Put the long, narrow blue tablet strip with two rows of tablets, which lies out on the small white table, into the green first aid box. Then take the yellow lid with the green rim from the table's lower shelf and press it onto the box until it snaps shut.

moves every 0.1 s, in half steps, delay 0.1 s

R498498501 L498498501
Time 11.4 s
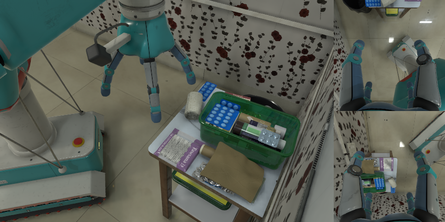C546 R491564330499600500481500598126t500427623i572500623m500572623r428500623e446523274 L469544412499600499518500402126t500573623i573500623m500427623r427500623e446504479

R500504500e508518499 L500504500e511522501
R500520500e518552498 L500518500e527554500
R502532499e524572496 L502530499501500502500e532574496
R497526499e520570498 L499526498e528566495
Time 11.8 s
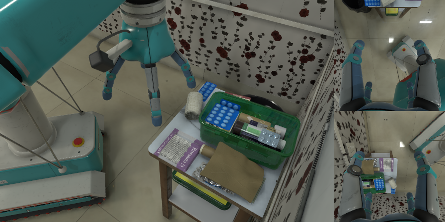C546 R492569330499600500481500598126t500427623i572500623m500572623r428500623e449532274 L469548413499600499518500402126t500573623i573500623m500427623r427500623e451514479

Re517552501 L496508499499500498500e520544491
R496494499 L493496498
hold
L498498501
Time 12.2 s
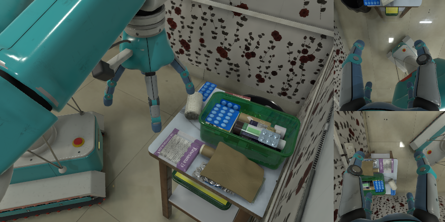C546 R491569330500600500481500598126t500427623i572500623m500572623r428500623e451539274 L469549412500600499518499402126t500573623i573500623m500427623r427500623e453520478

hold
hold
Ri503500499r497500499
Ri510500495r490500495
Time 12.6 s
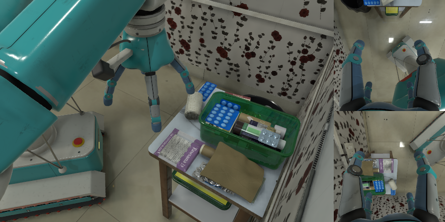C546 R491570330499600500481500598126t500427623i573500623m500572623r427500623e451539274 L469550413499600499518499402126t500573623i573500623m500427623r427500623e453520478

Ri517500491r483500491
Ri514500492r486500492
Ri511500493r489500493
Ri508500494r492500494
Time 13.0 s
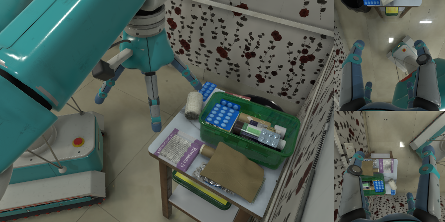C546 R491570330499600500481500598126t500427623i588500615m500572623r412500615e451539274 L469550413499600499518499402126t500573623i573500623m500427623r427500623e453520478

Ri508500494r492500494
Ri506500495r494500495
Rt500502500m500499500
R504506513500498500500t500510500m500490500
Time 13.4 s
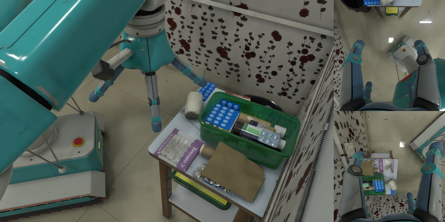C546 R491570330499600500481500598126t500428623i595500609m500572623r405500609e451539274 L469549413499600499518499402126t500573623i573500623m500427623r427500623e453520478

R511518534499492503500t500512500m500488500
R519528553497488505500t500511500m500489500e550518536
R524534562497488505500t500508499m500490499e554508543
R527538571497486505500t500506500m500489500e557510551
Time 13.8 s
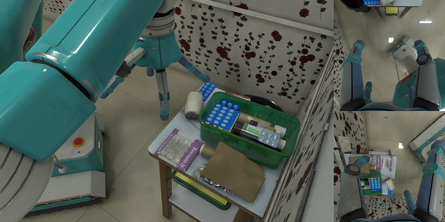C546 R495576340496600498474501596105t500441623i596500609m500559624r404500609e461542281 L469550413499600499518499402126t500573623i573500623m500427623r427500623e453520478

R529542577497484505500t500505500m500489500e560512562
R530544579497484505500t500505500m500488500e558514568
R530544579497484503500t500507500m500489498
R530544579497482503500t500508500m500489495 L497496499
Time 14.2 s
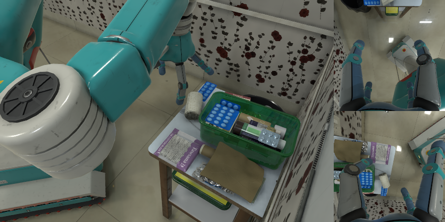C546 R502586357493600495462502593084t500448623i596500609m500546623r404500609e474545296 L469549413500600499518499402126t500573623i573500623m500427623r427500623e453520478

R530546581497482505500t500508500m500488491e544522578
R530544581497484505500t500508499m500488489e537508581
R530542579499484504500t500507497m500495495e531510582
R531546576497484505500t500509494m500496496
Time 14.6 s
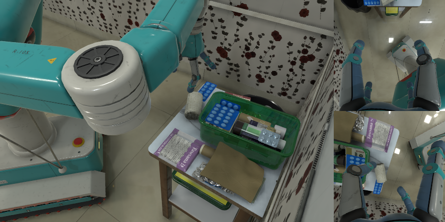C546 R508596375489599492450501587061t500458622i596500609m500532613r404500609e482549314 L469549412500600499518499402126t500573623i573500623m500427623r427500623e453520478

R534552571497484505500t500510491
R536558564497484505500t500510493m500498499
R539562557499486503500t500509498i499500501m500491495r501500501
R540564546499488503500t500498501i500500499m500500499r500500499
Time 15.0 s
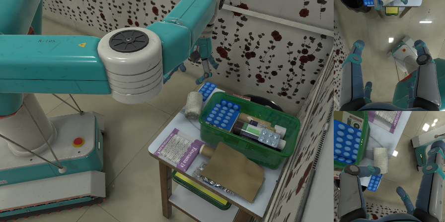C546 R517610389485598489440501580046t500469614i596500609m500529611r404500609e486556334 L469549412499600499518499402126t500573623i573500623m500427623r427500623e453520478

R538560532499490503500t500499498m500501500
R534552521498492501500t500500496m500502501
R530544514500494500500t500505498i499500500m500492497r501500500
R522532510500496500500t500499500i503500498m500501500r497500498
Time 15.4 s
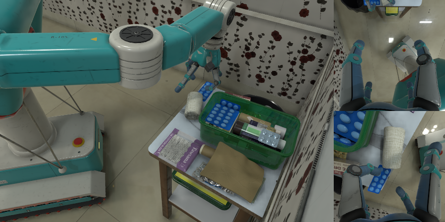C546 R524622395484598486435500576044t500470612i593500611m500528610r407500611e485562348 L469549412499600499518499402126t500573623i573500623m500427623r427500623e453520478

R514522506t500499500
R508510504t500499498i503500497r497500497
R503502501500498500500i503500497m500503501r497500497
Ri503500497r497500497
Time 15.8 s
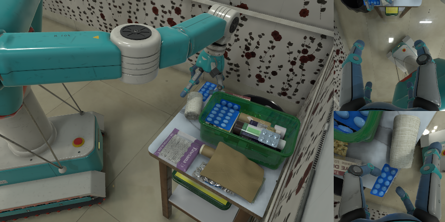C546 R527626396484598486434500575046t500470611i593500612m500529611r407500612e484564353 L469549412499600499518499402126t500573623i573500623m500427623r427500623e453520478

Ri503500497r497500497
hold
hold
hold
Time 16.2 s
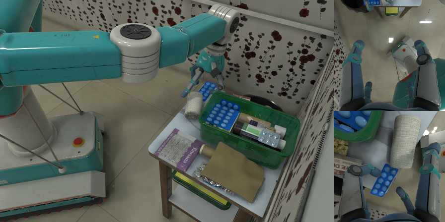C546 R527626396484598486434500575047t500470611i592500612m500530611r408500612e484564353 L469549412499600499518499402126t500573623i573500623m500427623r427500623e453520478

R497494499i505500495
hold
hold
Ri503500497
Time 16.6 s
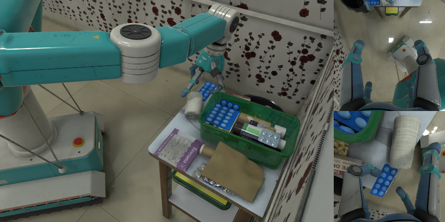C546 R526625396484598486434500575047t500470611i593500611m500530611r408500612e484563353 L469549412499600499518499402126t500573623i573500623m500427623r427500623e453520478

Ri503500497
hold
R498502501500504500500
R499506503
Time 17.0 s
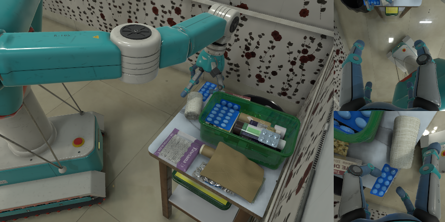C546 R526626396484598486435500576047t500470611i593500612m500530611r408500612e484564353 L469549412499600499518499402126t500573623i573500623m500427623r427500623e453520478

R499508503500504500500
R498506501499506498500
R500508500
R500508500500504500500
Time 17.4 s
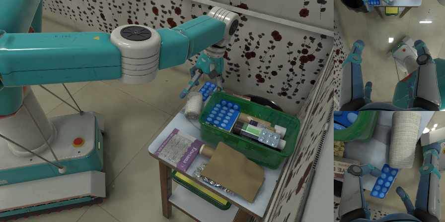C546 R526628396484598487437500578047t500470611i593500612m500530611r408500612e483565353 L469549412499600499518499402126t500573623i573500623m500427623r427500623e453520478

R499508503
R498506501500502500500
R500506500
R500508500
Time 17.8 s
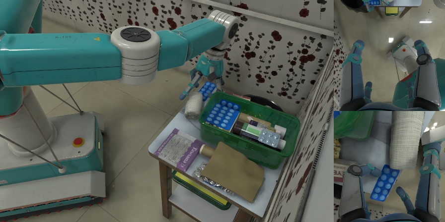C546 R527630396483598487439500579047t500470611i593500612m500530611r408500612e483566355 L469549412499600499518499402126t500573623i573500623m500427623r427500623e453520478

R498508501
R497508499
R500506500
R500506500
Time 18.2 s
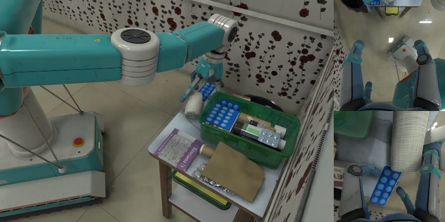C546 R526633396483598487439500579047t500470611i593500612m500530611r408500612e482567356 L469549412499600499518499402126t500573623i573500623m500427623r427500623e453520478

R498508501
R498496501
Rt500499502
hold
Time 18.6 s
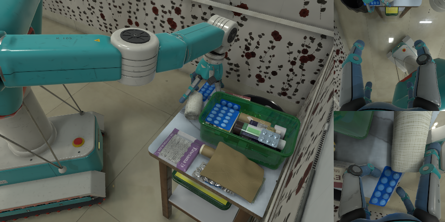C546 R527633397483598487439500579046t500470610i593500612m500530611r408500612e482567356 L469550412499600499518499402126t500573623i573500623m500427623r427500623e453520478

hold
hold
hold
Rt500502500m500497500
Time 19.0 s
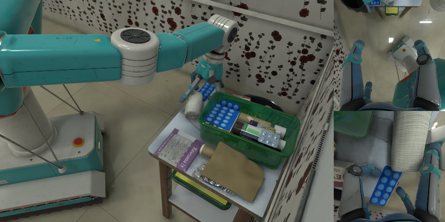C546 R526633397483598487439500579047t500470611i593500612m500530611r408500612e482567356 L469549412499600499518499402126t500573623i573500623m500427623r427500623e453520478

Rt500504500m500495500
hold
Rt500503500m500500501
R499498498t500505500m500501500
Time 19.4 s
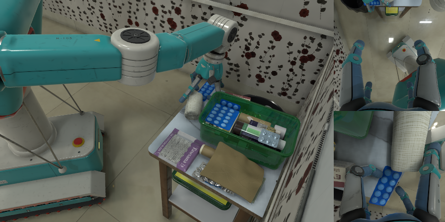C546 R526633397483598487439500579041t500474611i593500612m500528611r408500612e482567356 L469549412499600499518499402126t500573623i573500623m500427623r427500623e453520478

Rt500505500
R497500499
Rt500503500
Rt500498500m500497499
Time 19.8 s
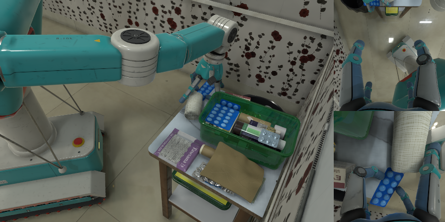C546 R526633396483598487439500579037t500478611i593500612m500529611r408500612e483567355 L469549412499600499518499402126t500573623i573500623m500427623r427500623e453520478

Rt500500499i502500498m500494497r497500498
Ri499500501m500493497r501500500
Rt500502499i498500502m500494498r502500501
Ri498500502r504500503
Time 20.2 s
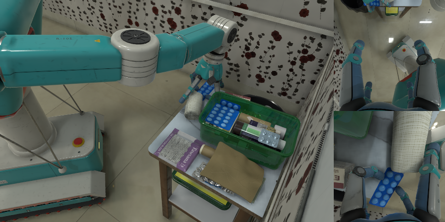C546 R526633397483598487439500579037t500478610i591500613m500527611r409500612e483568355 L469549412499600499518499402126t500573623i573500623m500427623r427500623e453520478

Ri498500502r505500504
Rt500501500r506500504
R500498500i498500501r506500504
R501492508
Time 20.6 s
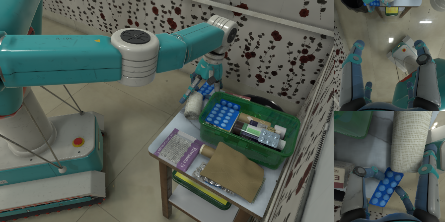C546 R526633397483598487439500579036t500478609i588500615m500527611r414500617e482568356 L469549412499600499518499402126t500573623i573500623m500427623r427500623e453520478

R502484518t500501500m500494498r504500502
R500468519502494499500t500502500i501500499m500494498
R499450515502484499500m500497499r503500502
R500432506502476499500t500501500i504500497m500499500r500500501
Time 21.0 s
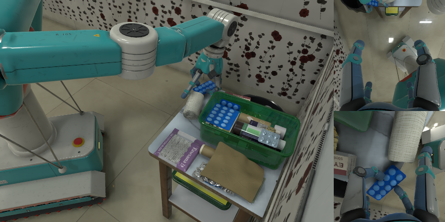C546 R527627400484598487435500576031t500479610i584500618m500523610r418500619e482564359 L469549412499600499518499402126t500573623i573500623m500427623r427500623e453520478

R499420503502470499500i505500496r498500499
R499420496503466501500i506500496r497500498
R502426493503464501500t500502500i506500496m500498500r495500497
R506442486504464499500r497500498
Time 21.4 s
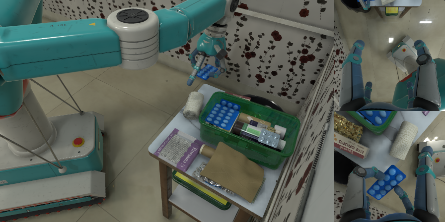C546 R527611400488598485418498557031t500479610i587500616m500523610r415500617e484555355 L469549412499600499518499402126t500573623i573500623m500427623r427500623e453520478

R509456476504464499500
R515470468503464501500m500497499r498500498
R517482463503464501500i501500499r499500499
R518488458502464499500
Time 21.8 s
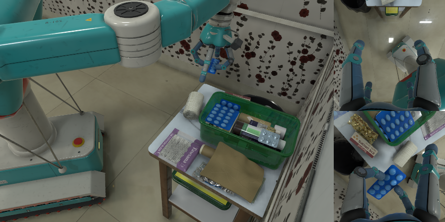C546 R531604393492599485405497532031t500479611i590500614m500523611r413500616e485551348 L469549413499600499518499402126t500573623i573500623m500427623r427500623e453520478

R518492458502464499500t500502499r501500501
R518494458502464499500
R520494458502464499500
R520492458503464501500
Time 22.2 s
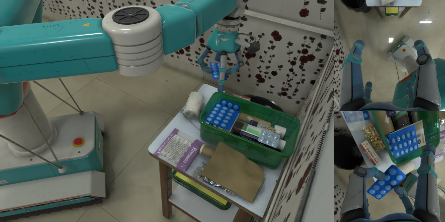C546 R535603384497599485400497504031t500479611i588500615m500523611r413500616e486550340 L469549412499600499518499402126t500573623i573500623m500427623r427500623e453520478

R518492458503464501500
R518492458504464499500r499500499
R518492458504464499500
R518492458502464499500
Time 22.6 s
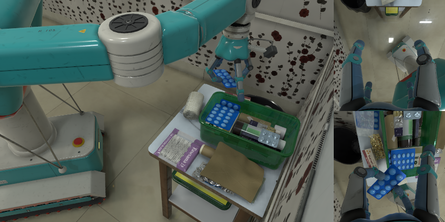C546 R540602375501599487403498477031t500479611i588500616m500523611r413500616e486550333 L469549412499600499518499402126t500573623i573500623m500427623r427500623e453520478

R520492458502462499500
R519492456502462499500
R519492456503464501500
R518492458504464501500
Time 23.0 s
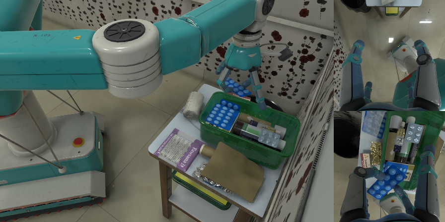C546 R544601365504599489413498450031t500479611i588500616m500523611r413500615e485549327 L469549412499600499518499402126t500573623i573500623m500427623r427500623e453520478

R518492458504464499500
R517496461502468499500
R514504466502472499500
R512526471502476499500
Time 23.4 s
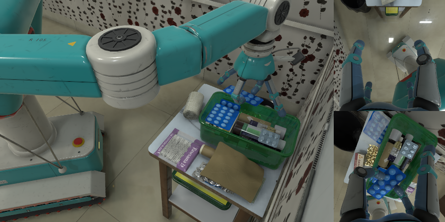C546 R548601357506600493428500430031t500479611i588500616m500523611r413500615e484549321 L469549413499600499518499402126t500573623i573500623m500427623r427500623e453520478

R511546475500482500500
R509554482500488500500
R505554488
R502542493500496500500
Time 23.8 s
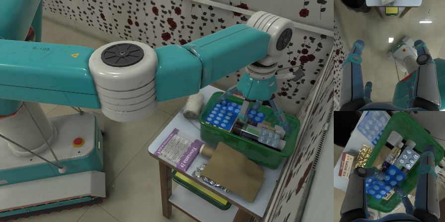C546 R551613353507600494435500424031t500479611i588500616m500523611r413500615e484555320 L469549412499600499518499402126t500573623i573500623m500427623r427500623e453520478

R501528496
R499512498
R499500498501500497500
hold
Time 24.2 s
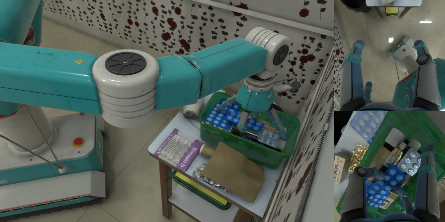C546 R551617353507600495436500423031t500479611i588500616m500523611r413500615e484557320 L469549412499600499518499402126t500573623i573500623m500427623r427500623e453520478

R500496500500500500500
hold
R498496501
Rr501500501
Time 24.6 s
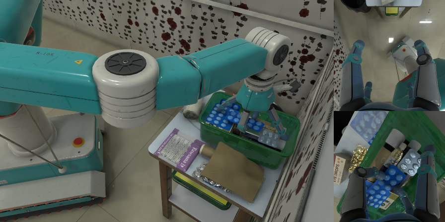C546 R551617353507600495437500423031t500479611i588500616m500523611r413500615e484557320 L469549412499600499518499402126t500573623i573500623m500427623r427500623e453520478

Rt500501500i501500499m500499500r501500500 L497498505
R498494501t500499500i501500500m500501500r500500499 L494498514e493488517
R498492501t500498500m500502500r499500500 L492496528e486482536
R500488500t500496500i501500499m500504500 L490496539e484482543
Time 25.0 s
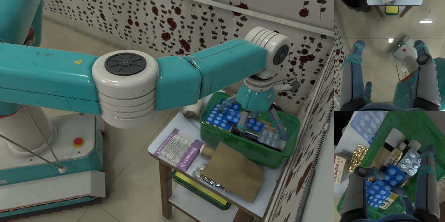C546 R551617353507600495436500423032t500478611i587500616m500524611r413500615e484557320 L468549416500600499518499402126t500573623i573500623m500427623r427500623e452517482

R500480500t500492500i503500498m500506500r497500498 L486498549e479480553
R498468501i506500496r496500497 L485498557e479488559
R496448501i507500495 L483496564e481500563
R493440504i505500496r496500497 L484500568
